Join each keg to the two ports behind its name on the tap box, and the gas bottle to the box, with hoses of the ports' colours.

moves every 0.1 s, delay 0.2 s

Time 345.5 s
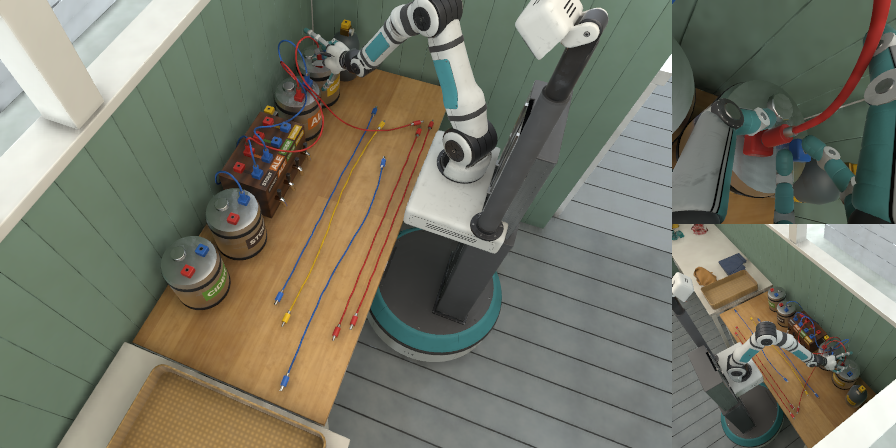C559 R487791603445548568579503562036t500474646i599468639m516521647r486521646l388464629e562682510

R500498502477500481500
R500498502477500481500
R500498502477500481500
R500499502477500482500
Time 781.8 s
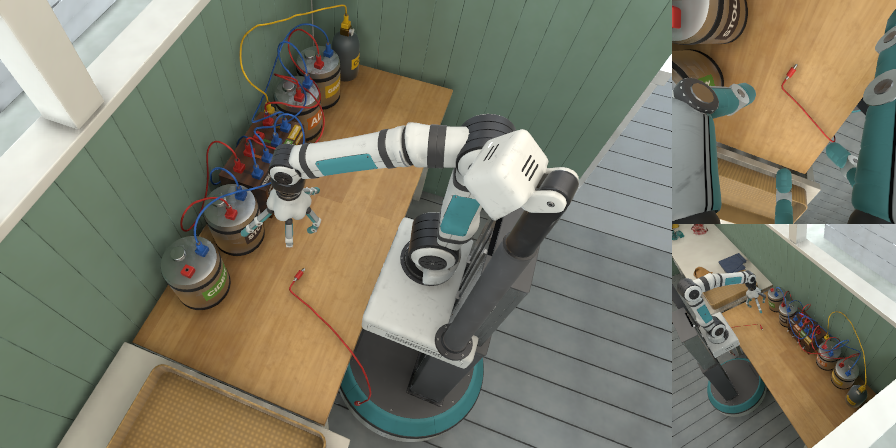C559 R469765411494600502560505420093t500445646i612464630m532544646r468544646l387463629e566667390

B501478500
B501463500
B501450501
B501444501
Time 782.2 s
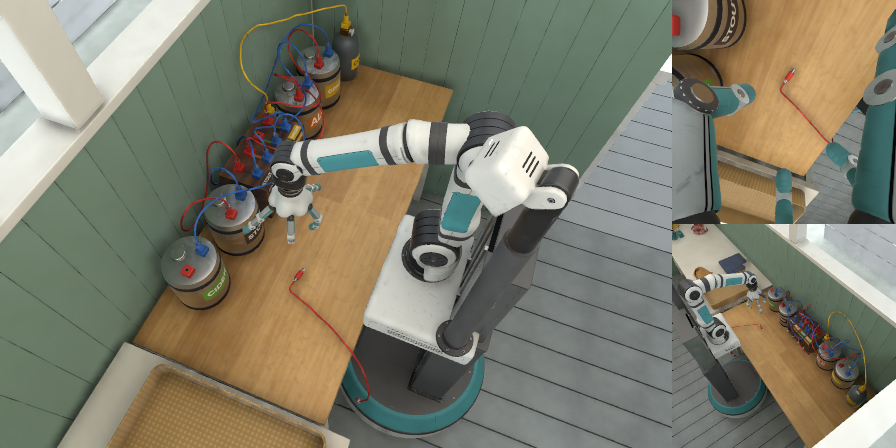C559 R471765415494600502560506420093t500445646i612464630m532544646r468544646l387463629e568667393

B502444500
B502452500
B501463500
B500479500
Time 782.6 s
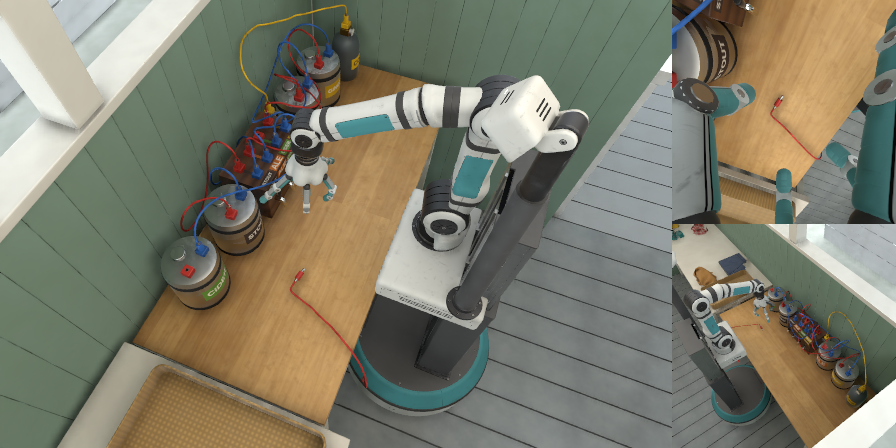C559 R481765440493600502560505420093t500445646i612464630m532544646r468544646l387463629e578667419

hold
hold
hold
hold
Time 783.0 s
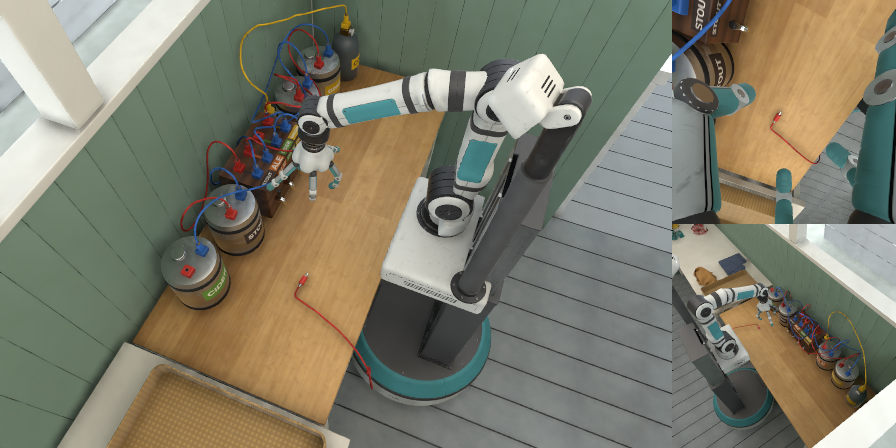C559 R483765445493600502560505420093t500445646i612464630m532544646r468544646l387463629e580667424

hold
B500500500
hold
hold
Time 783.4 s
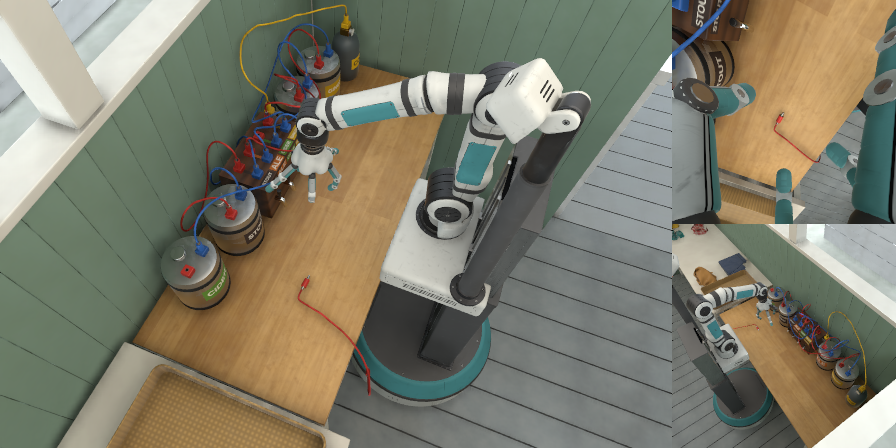C559 R482765444494600502560505420093t500445646i612464630m532544646r468544646l387463629e580667423

hold
hold
hold
hold
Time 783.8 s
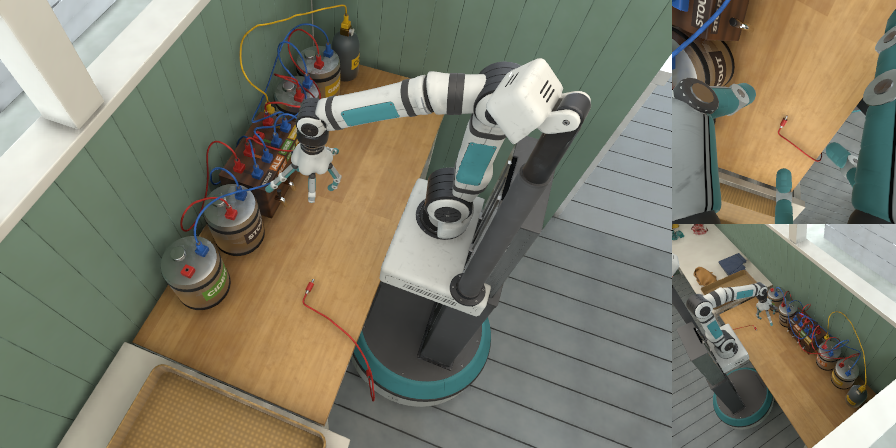C559 R482765444494600502560505420093t500445646i612464630m532544646r468544646l387463629e580667423

hold
hold
R504502494500497500500
R508506487500494500500
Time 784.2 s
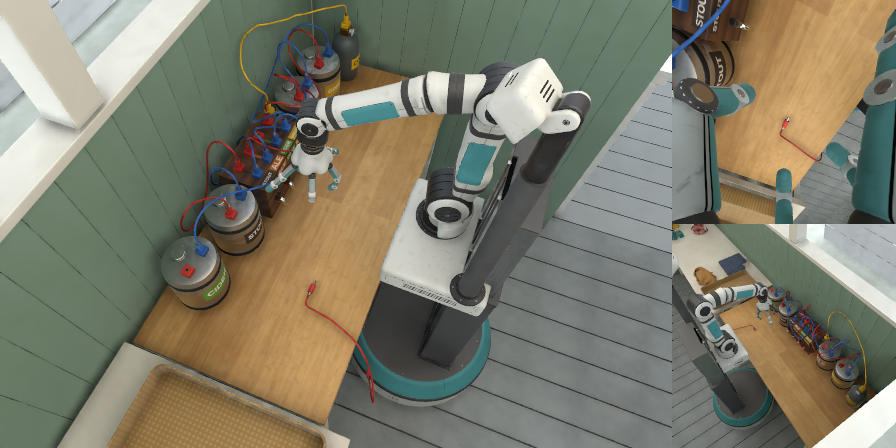C559 R482765444494600502560505420093t500445646i612464630m532544646r468544646l387463629e580667423

R512513476500488500500
R513522466500483500500
R507535460500480500500
R498546459499480500500
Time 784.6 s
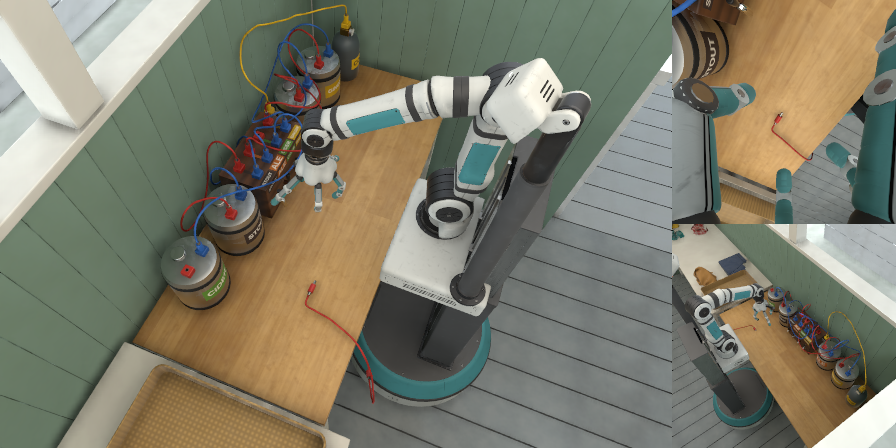C559 R486771434493600501572506431093t500445646i612464630m532544646r468544646l387463629e583667424

R485553464499486500500
R476556470499493501500
R471558475499499501500
R471558478
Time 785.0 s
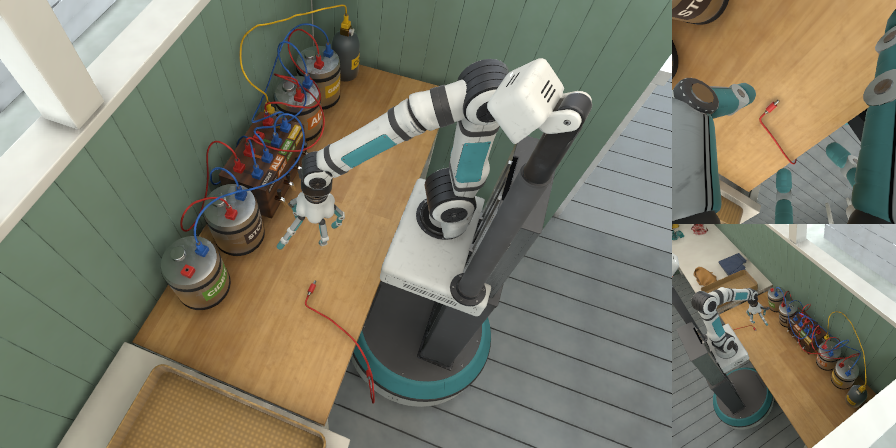C559 R482789420494600500585505447093t500445646i612464630m532544646r468544646l387463629e572667425

R475555484499502501500
R481550491499502501500
R489540496499502501500
R497530500
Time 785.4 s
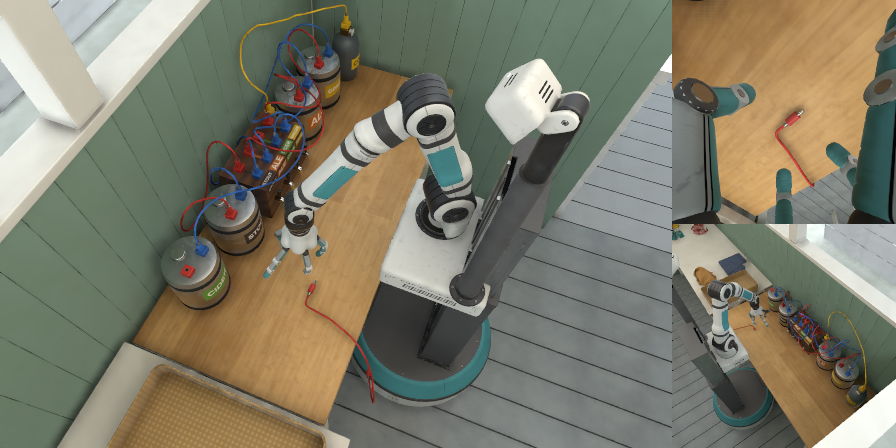C559 R471813412494600500584505447093t500445646i612464630m532544646r468544646l387463629e543672421

R500516501
R501505501
hold
hold
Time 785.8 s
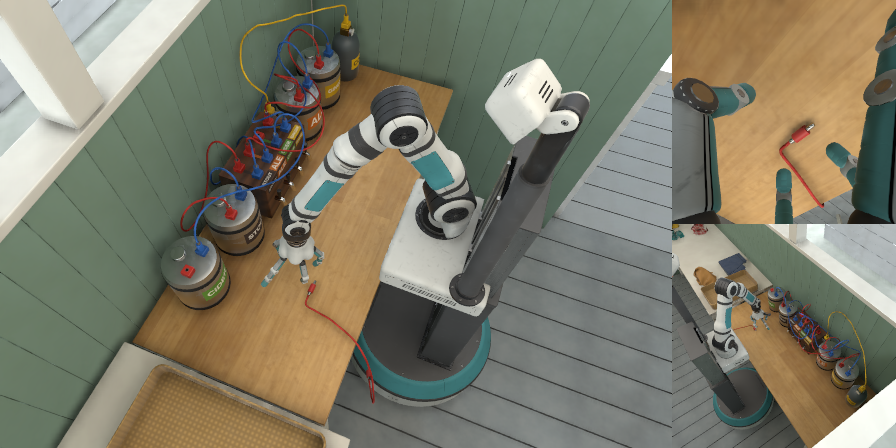C559 R469824411493600499584505446093t500445646i612464630m532544646r468544646l387463629e531677419

R508498497499507499500
R517497492499515498500
R527495487499525496500
R532494485500533495500
R530493485500538496500
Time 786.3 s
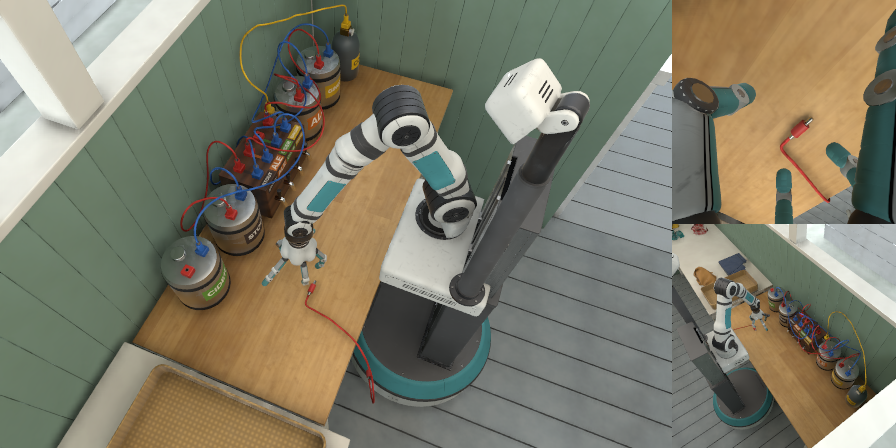C559 R472823409494600499578504437093t500445646i612464630m532544646r468544646l387463629e532676419

R525494487500539497500
R518494491501539497500
R513495494501539497500
R507495496501539498500
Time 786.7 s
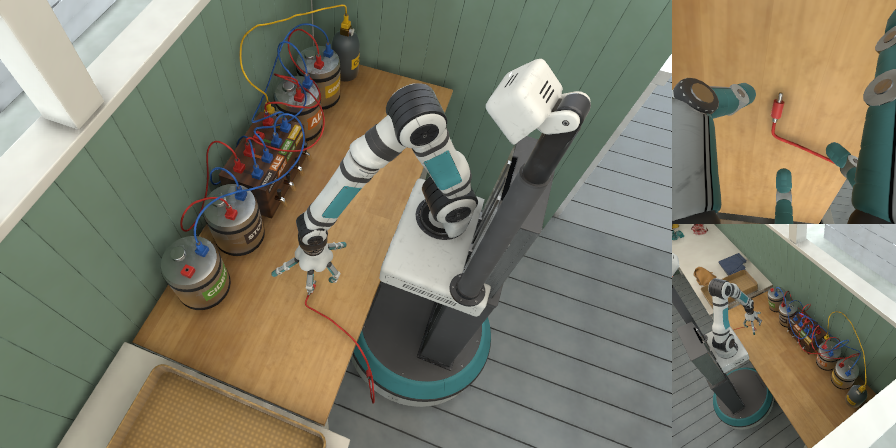C559 R485821402500600500529500404093t500445646i612464630m532544646r468544646l387463629e540673416

R504495498501539499500
R501494499501539499500
R499494500502539499500
R496495501502540500500
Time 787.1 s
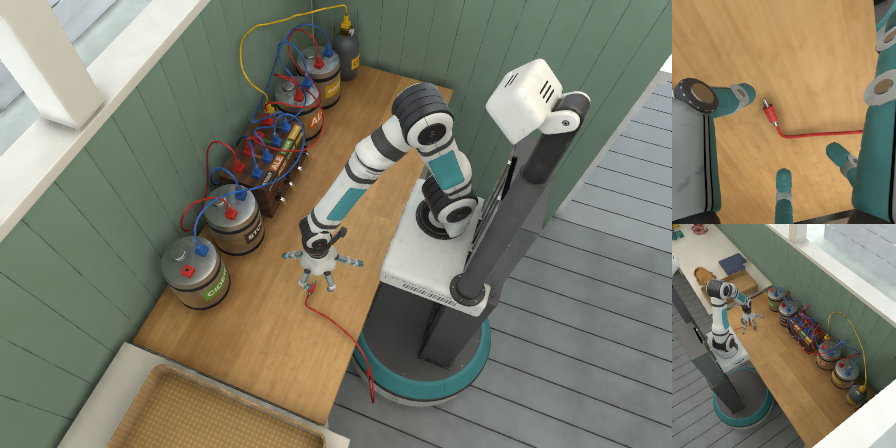C559 R488819401503600501479502402093t500445646i612464630m532544646r468544646l387463629e542673416

R496495501502539500500
R495495501502539500500
R494495502502539500500
R493496502502539500500
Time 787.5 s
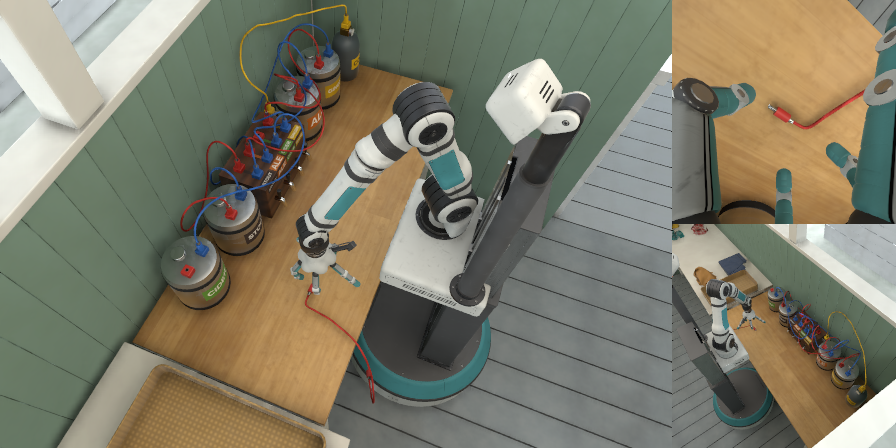C559 R486817401504600502429504430093t500445646i612464630m532544646r468544646l387463629e542673416

R493497502502539500500
R493497502502539501500
R493498503502539501500
R493502503502537501500
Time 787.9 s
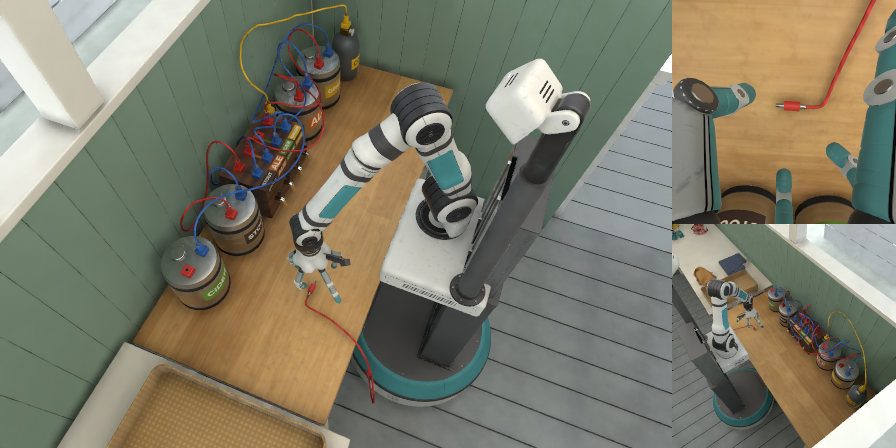C559 R483815401506600502401506487093t500445646i612464630m532544646r468544646l387463629e540673416

R493508502502533500500
R496518501501521500500
R499524501
R501517501
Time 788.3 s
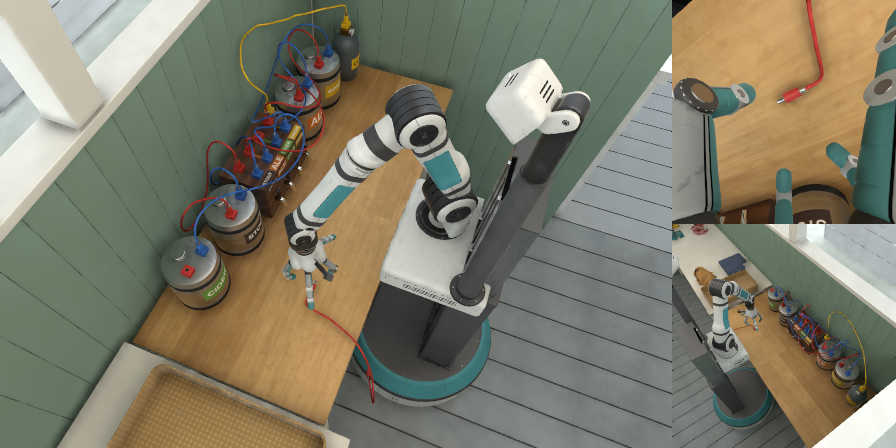C559 R480817402506600502406505533093t500445646i612464630m532544646r468544646l387463629e537674416

hold
hold
hold
hold
